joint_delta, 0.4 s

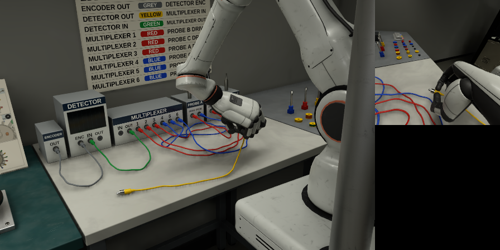R joints -8 29 112 -68 82 155, 543 -123 56, 27 -33 -90, -70 -71 5, 0, tips 24 51 153, 27 77 156, 9 64 89, -14 60 80, -31 59 72. Torso joints 542. Base. Camera -313 539 482, 83 -43 -34, -47 -88 -4

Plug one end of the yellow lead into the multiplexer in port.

R398527438455552438500t502508497i501492496m500500500r500500500l501500500 B500500500
